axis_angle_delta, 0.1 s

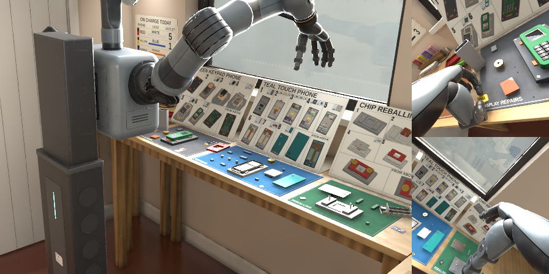R 466 -421 438, 1 0 -100, 100 0 1, 96, tips 17 -13 122, 29 106 123, 6 107 125, -18 107 121. L 443 405 20, 1 0 -100, -93 -36 -1, 2, tips 17 -33 108, 25 -58 109, 6 -44 67, -13 -41 60. Base. Camera -716 -1230 667, 65 69 -32, 73 -68 3

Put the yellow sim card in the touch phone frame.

right position: 0.0 0.0 0.0
left position: 0.1 -0.1 1.1; rotation: -0.87 0.49 -0.07 0.1; gripper: 0.0; thumb: 0.1 -0.3 -0.2; index: 0.0 0.2 -0.2; middle: 0.0 0.0 0.0; ring: 0.0 0.0 0.0
